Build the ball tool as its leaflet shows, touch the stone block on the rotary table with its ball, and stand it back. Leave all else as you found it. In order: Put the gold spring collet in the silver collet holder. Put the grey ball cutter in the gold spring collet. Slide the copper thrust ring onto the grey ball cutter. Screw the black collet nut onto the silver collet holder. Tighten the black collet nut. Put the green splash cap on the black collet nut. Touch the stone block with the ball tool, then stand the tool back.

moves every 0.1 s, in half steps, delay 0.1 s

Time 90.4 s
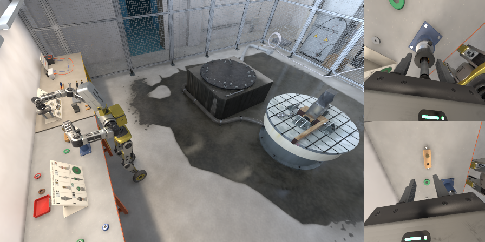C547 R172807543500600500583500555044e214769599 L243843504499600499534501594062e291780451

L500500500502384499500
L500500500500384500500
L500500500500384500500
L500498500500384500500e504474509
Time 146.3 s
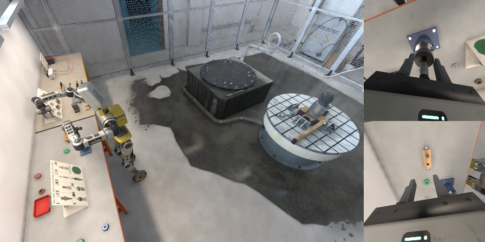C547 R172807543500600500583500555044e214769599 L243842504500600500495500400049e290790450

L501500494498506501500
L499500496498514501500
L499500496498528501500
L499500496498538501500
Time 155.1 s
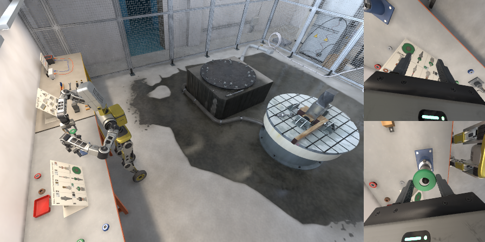C547 R242819505500600501583500556057e219759574 L287808438499600501579501438064e353779424

R508528490
R502530499
R500532500
R500542500
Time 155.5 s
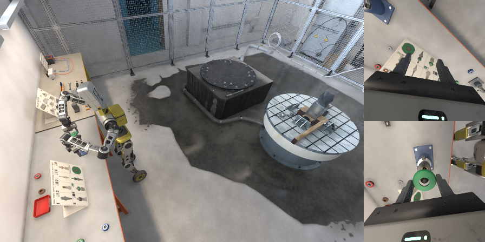C547 R242825504500600499583500555057e218761572 L287808438499600501579501438064e353779424

R500552500e494514492
R498558501
R500556500
R500544500
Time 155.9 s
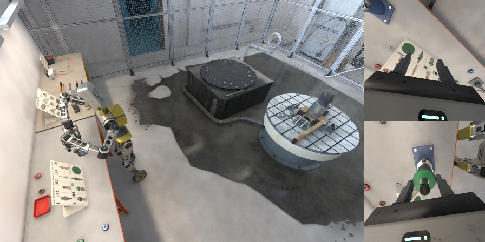C547 R242837504500600500583500556057e216765570 L287808438499600501579501438064e353780424

R500530500
R500522500
R501518502
R500518500
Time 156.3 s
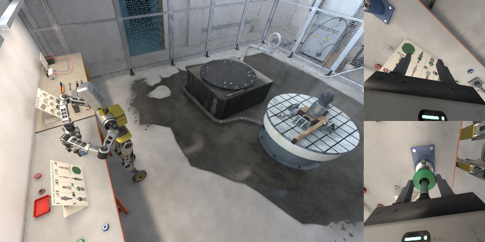C547 R242843504500600499583500556057e215768568 L287808438499600501579501438064e353780424

R500516500
R500516500
R500514500502500499500
R500510500
R500504500
R500500500
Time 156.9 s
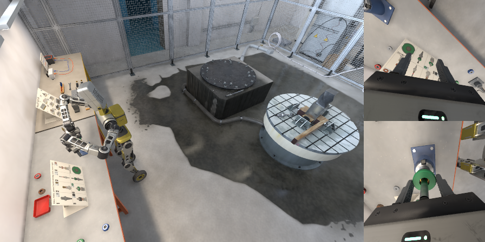C547 R242843504500600499583501555057e215768568 L287808438499600500579501438064e353780424

R500494500
hold
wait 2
R500496500500500500517
R500498500
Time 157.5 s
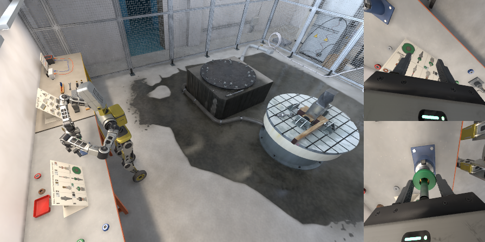C547 R242843504500600499583501556062e215768568 L287808438499600501579501438064e353780424

hold
R500498500502500499500
R500486500
R500468500
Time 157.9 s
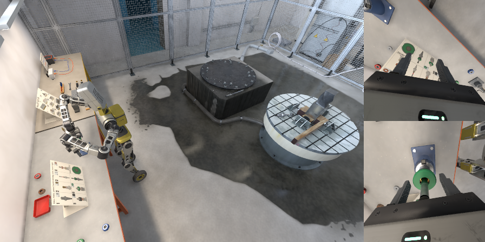C547 R242841504500600500583500555074e215767569 L287808438499600501579501438064e353780424

R500440500e512472514
R498416501499500498497e515464521
R489410512494498495500
R477422526485496489500
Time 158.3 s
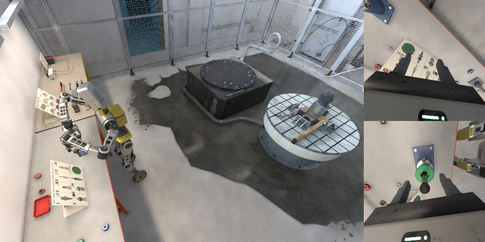C547 R242828505501600499583500556074e217761574 L287808438499600501579501438064e353780424

R461464542471494479500
R450506554461492471497
R452544553457492466500
R460564545457490466500
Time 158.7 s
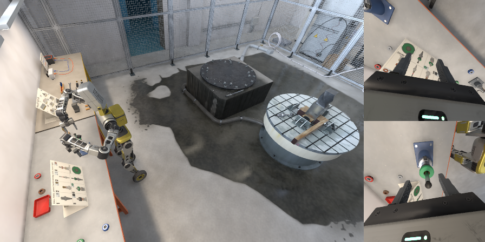C547 R233823514518595476580500560070e212776602 L287808438499600501579501438064e353780424

R475576530455490463500
R487576516451490461500e520584581
R503566498449494458500
R518554480446496454500
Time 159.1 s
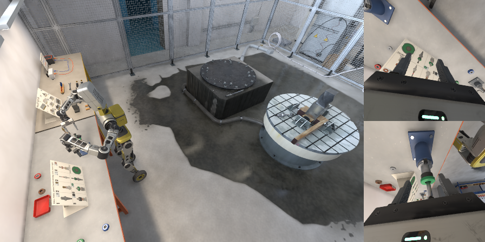C547 R230840519549568445575499566070e215794619 L287808438499600501579501438064e353780424

R527548469446498454500
R528544466451498458500
R523534474461500469500
R515522483474500479500
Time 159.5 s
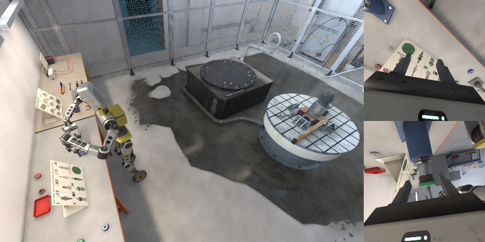C547 R235848513564531430574499567070e215809618 L287808438499600501579501438064e353780424

R509508492486500490500
R503502498
hold
hold
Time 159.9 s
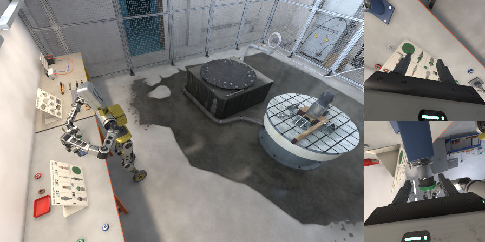C547 R236850512566521427574500567070e215812617 L287808438499600501579501438064e353780424

R509504492
R517506483
R524510476
R528514471e490506475
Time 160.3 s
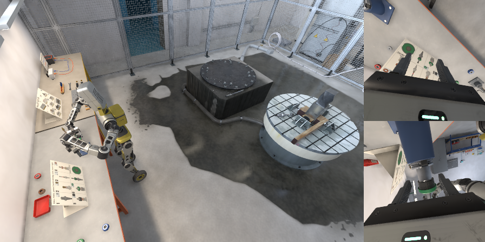C547 R239851508566521428574500567070e215813614 L287808438499600501579501438064e353780424

R532516466
R530514467
R526512475503500500500
R519508482
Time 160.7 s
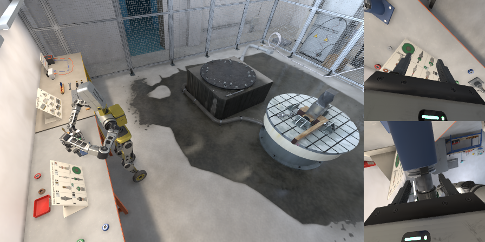C547 R246855501566521428574500567070e213816608 L287808438499600501579501438064e353780424

R510504490500500500500
hold
hold
R500500500500500500460
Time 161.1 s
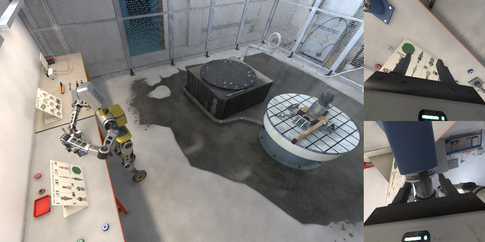C547 R247855501566521428574500567070e213816607 L287808438499600501579501438064e353780424

R500500500500500500460
R500500500500500500460
R501500502500500500461
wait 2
R501486502 L500498500502488499510
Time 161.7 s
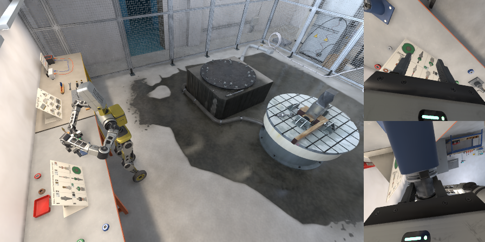C547 R247855500566521428574500567040e212816607 L287808438499600501579501438064e353780424

R501472502 L498498501505474497537e501492502
R503452500 L498494504509456496500
R502436499 L499490506514440495513
R500418500 L501490504515430494500
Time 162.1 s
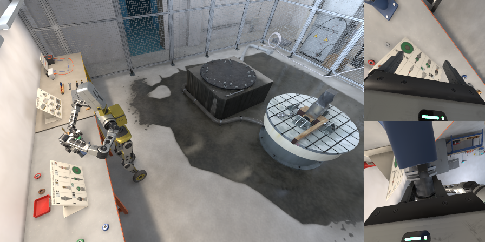C547 R247850501566522428574499567039e212813609 L286807439500600506591502460110e352778424

R500408500 L498492504515428494500
R500402500 L495490503516426499500e511496502
R502408499 L493490505517426503500e521496502
R500424500 L492490503516426506500
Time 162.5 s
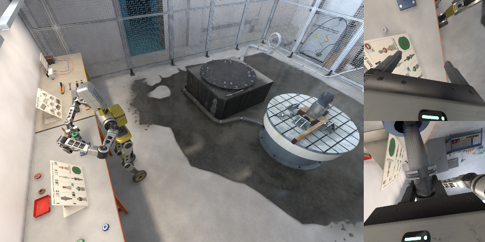C547 R247832501566522428574499567039e212804611 L285805439496598517599501513110e354778424

R500448500 L492490503516428506500
R500472500 L491490501516428509500
L490490500514426510500
L492490499512426511500
